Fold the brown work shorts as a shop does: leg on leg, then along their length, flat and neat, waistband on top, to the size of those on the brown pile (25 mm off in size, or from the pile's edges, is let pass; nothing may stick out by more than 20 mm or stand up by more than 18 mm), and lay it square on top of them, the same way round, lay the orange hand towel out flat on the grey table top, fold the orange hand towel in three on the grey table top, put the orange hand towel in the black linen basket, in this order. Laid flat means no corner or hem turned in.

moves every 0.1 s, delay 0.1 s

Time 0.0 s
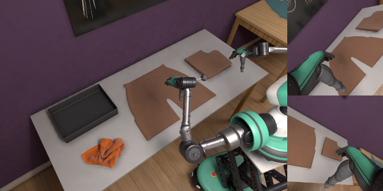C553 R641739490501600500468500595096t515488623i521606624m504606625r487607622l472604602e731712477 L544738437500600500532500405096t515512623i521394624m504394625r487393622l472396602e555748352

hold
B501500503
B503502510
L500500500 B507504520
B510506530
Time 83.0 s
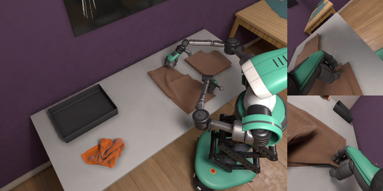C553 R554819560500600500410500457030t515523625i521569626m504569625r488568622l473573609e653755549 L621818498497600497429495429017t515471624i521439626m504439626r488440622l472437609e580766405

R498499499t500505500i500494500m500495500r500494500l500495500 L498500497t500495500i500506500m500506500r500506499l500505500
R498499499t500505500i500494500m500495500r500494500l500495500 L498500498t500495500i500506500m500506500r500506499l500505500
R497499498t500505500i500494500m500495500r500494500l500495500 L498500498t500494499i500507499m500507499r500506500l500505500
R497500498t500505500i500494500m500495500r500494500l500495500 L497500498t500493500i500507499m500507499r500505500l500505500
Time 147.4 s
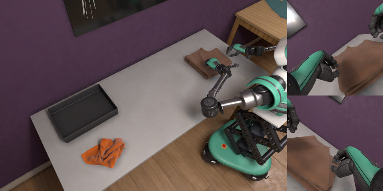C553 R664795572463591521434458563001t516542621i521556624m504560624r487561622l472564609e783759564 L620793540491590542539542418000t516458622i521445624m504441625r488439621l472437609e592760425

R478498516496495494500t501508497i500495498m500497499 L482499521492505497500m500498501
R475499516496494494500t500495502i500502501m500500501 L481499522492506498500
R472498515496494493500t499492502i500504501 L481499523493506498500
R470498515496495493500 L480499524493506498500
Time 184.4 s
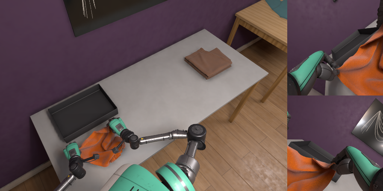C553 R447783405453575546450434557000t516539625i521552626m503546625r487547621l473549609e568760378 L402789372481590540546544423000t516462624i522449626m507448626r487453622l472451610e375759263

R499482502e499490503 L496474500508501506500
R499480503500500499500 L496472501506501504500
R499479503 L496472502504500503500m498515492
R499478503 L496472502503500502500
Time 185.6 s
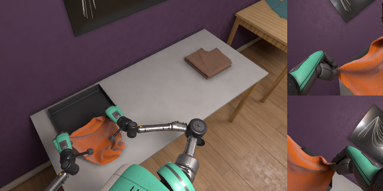C553 R445758409455577546448436557000t516540625i521552626m503546625r487547621l473549609e565750381 L397756374471578555538562432000t516462624i522449626m505449626r487453622l472451610e373750261

R499484502 L499483502502500501500
R499490501 L499490501
R500496500 L500497500
hold
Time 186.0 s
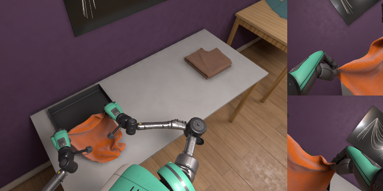C553 R445752410455577546448436557000t516540625i521552626m503546625r487547621l473549609e564748381 L396751375470577557538564433000t516462624i522449626m505449626r487453622l472451610e373749262

hold
hold
hold
hold
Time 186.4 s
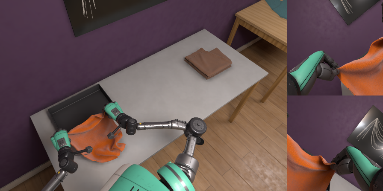C553 R445752410455577546448436557000t516540625i521552626m503546625r487547621l473549609e564748381 L396751375470577557538564433000t516462624i522449626m505449626r487453622l472451610e373749262

hold
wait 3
R500493501501500500500 L499493500501500501500
R499487502502500501500 L497486500503500502500
R499481502504500503500e498493501 L496480501504500503500e500492499
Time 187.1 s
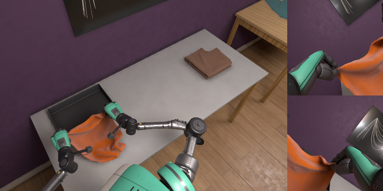C553 R445752410455577546448436556000t516540625i521552626m503546625r487547621l473549609e564748381 L396750375470577557537564433000t516462624i522449626m505449626r487453622l472451610e373748262

R499478502504500503500 L496478501504500503500
R499475503505500503500 L496475501504500503500
R498474504505500504500 L495474501505500503500
R498474504505500504500 L495473501505500504500
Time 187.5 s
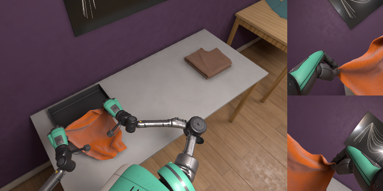C553 R444743412453572550451431553000t516540625i521552626m503546625r487547621l473549609e563746382 L395741375467572561535569437000t516462624i522449626m505449626r487453622l472451610e373746261

R498473503505500504500 L495474501505500504500
R499474503504500503500 L496474502505500503500
R499477503504500503500 L496476501505500503500e500492500
R499480502504500503500 L496480501504500503500
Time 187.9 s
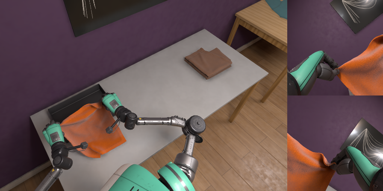C553 R443731414449566555455425548000t516540625i521552626m503546625r487547621l473549609e561744383 L392729376463565566531576443000t516462624i522449626m505449627r487453622l472451610e373743262

R499483502503501503500e497495501 L497484501503500503500
R499490501 L499490501
R500496500501500500500
hold
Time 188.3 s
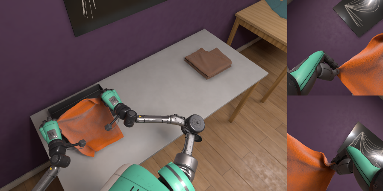C553 R443725415447562558457422545000t516540625i521552626m503546625r487547621l473549609e560742383 L391723377461562568528579445000t516462624i522449626m505449627r487453622l472451610e373741262

L500500499
hold
hold
hold
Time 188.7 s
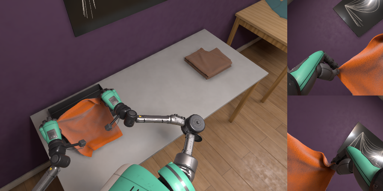C553 R443725414447562558457422545000t516540625i521552626m503546625r487547621l473549609e560742383 L391724377461562568528579445000t516462624i522449626m505449627r487453622l472451610e373741262

R500500500
R500498500 L500497500
R501492499e497503500 L501491499e502506504
R501483498e494502499 L501483498501500500500e505507506
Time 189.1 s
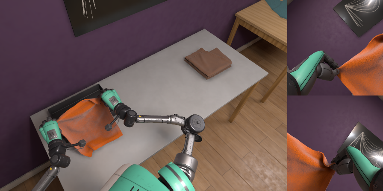C553 R443725415447562558457422545000t516540625i521552626m503546625r487547621l473549609e560742383 L391723377461562568529579445000t516462624i522449626m505449627r487453622l472451610e373741262

R501477498501500501500e493497497 L501477498e507502506
R501473498e492494496 L501473498e508497506
R501471499e491492496 L501472499e509494507
R500474500e493489496 L500475500e509491504
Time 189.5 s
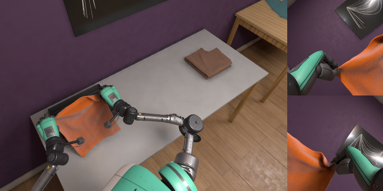C553 R443716414447561559458421544000t516540625i521552626m503546625r487547621l473549609e557742382 L391714376461561569528579446000t516462624i522449626m505449627r487453622l472451610e376742265

R500479500e496487495 L500479500i495527485e508489502
R500480500e497487495 L500480500e507488501
R500479500e495487495 L500479500e507489502
R500479500e495488495 L500479500e508489503
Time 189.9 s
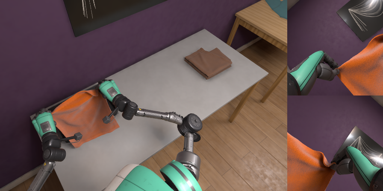C553 R443705414447561558458421544000t516540625i521552626m503546625r487547621l473549609e554735380 L391703376461561569528579446000t516462624i522449626m505448627r487453622l472451610e380736266

R500480500e495487495 L500479500e508488502
R500479500e495487495 L500479501e508488502
R499479500e494487495 L500480501e508488503
R499479501e493488495 L500479500e509489504
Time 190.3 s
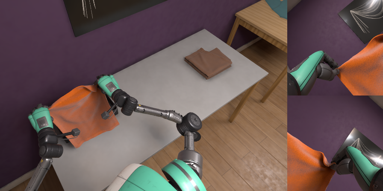C553 R443697414447561559458421544000t516540625i521552626m503546625r487547621l473549609e553731378 L391696376461561569528579446000t516462624i522449626m505448627r487453622l472451610e382732267

R499480501e492490495 L500480500e510491505
R500482500e492492494 L499481501e511494505
R500487500e493495493 L499487501e511496503
R500494501500500499500e493502494 Le510503504
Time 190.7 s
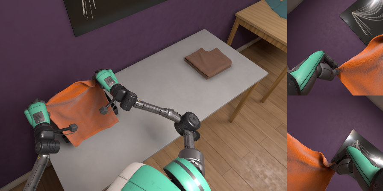C553 R443689414447561559458421544000t516540625i521552626m503546625r487547621l473549609e550727376 L391687377461561569528579445000t516462624i522449626m505448627r487453622l472451610e386729269

Re494505497
R499501500499500500500
hold
R500498500
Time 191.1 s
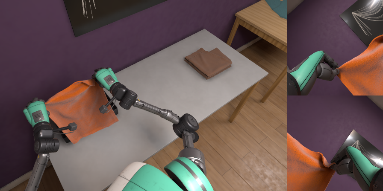C553 R443688414447562558457422545000t516540625i521552626m503546625r487547621l473549609e547728374 L391686377461561569528579445000t516462624i522449626m505448627r487453622l472451610e389730270

hold
hold
hold
L500499500
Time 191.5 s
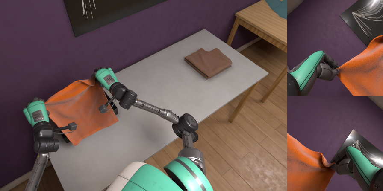C553 R443688414447562558457422545000t516540625i521552626m503546625r487547621l473549609e547728374 L391686377461561569528579445000t516462624i522449626m505448627r487453622l472451610e389730270

hold
hold
hold
hold
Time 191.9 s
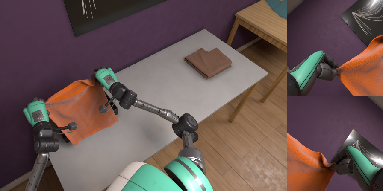C553 R443688415447562558457422545000t516540625i521552626m503546625r487547621l473549609e547728374 L391686377461561569528579445000t516462624i522449626m505448627r487453622l472451610e389730270

hold
hold
hold
hold
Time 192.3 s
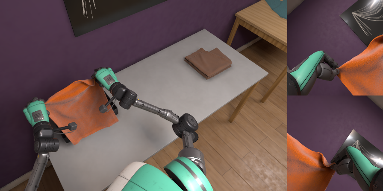C553 R443688414447562558457422545000t516540625i521552626m503546625r487547621l473549609e547728374 L391686377461561569528579446000t516462624i522449626m505448627r487453622l472451610e389730270

hold
hold
hold
hold
hold
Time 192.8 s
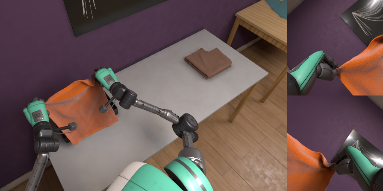C553 R443688414447562558457422545000t516540625i521552626m503546625r487547621l473549609e547728374 L391686377461561569528579446000t516462624i522449626m505448627r487453622l472451610e389730270

hold
hold
hold
hold
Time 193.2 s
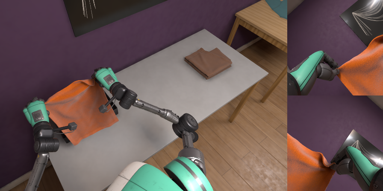C553 R443688414447562558457422545000t516540625i521552626m503546625r487547621l473549609e547728374 L391686377461561569528579446000t516462624i522449626m505448627r487453622l472451610e389730270

hold
hold
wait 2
B500497500
B501491500
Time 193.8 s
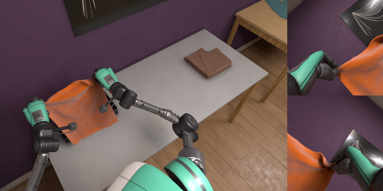C553 R443688414447562558457422545000t516540625i521552626m503546625r487547621l473549609e547728374 L391686377461561569528579446000t516462624i522449626m505448627r487453622l472451610e389730270

B502483500
B503476500
L504499504499500500500 B503469500
B503463500
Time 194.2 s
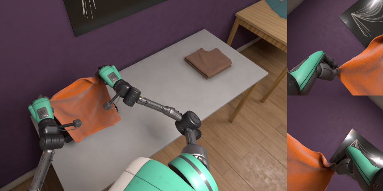C553 R449687420447562558457422545000t516540625i521552626m503546625r487547621l473549609e554728381 L398686383461562569529579445000t516462624i522449626m505448627r487453622l472451610e396729276

L502499501 B504457500
B505452500
B506447500
B506443500
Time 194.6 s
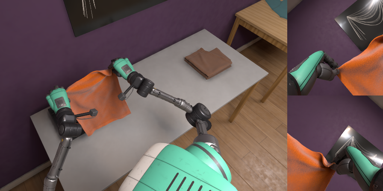C553 R464687433447562558457422545000t516540625i521552626m503546625r487547621l473549609e569728393 L412686395461562568529579445000t516462624i522449626m505448627r487453622l472451610e411729289

B506440500
B506437500
B506435500
B507433501
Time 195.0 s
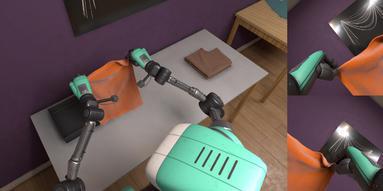C553 R484687450447562558457422545000t516540625i521552626m503546625r487547621l473549609e589728410 L432686413461562568529579445000t516462624i522449626m505448627r487453622l472451610e430729306

B507432501
B507432500
B506434500
B506436500
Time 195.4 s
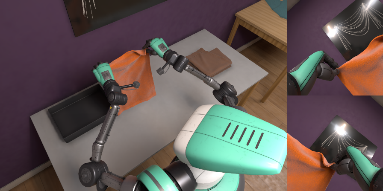C553 R506688469447562558457422545000t516540625i521552626m503546625r487547621l473549609e610728429 L454686431461562568529578445000t516462624i522449626m505448627r487453622l472451610e452729324

B506438500
B506441500
B506444500
B505449500
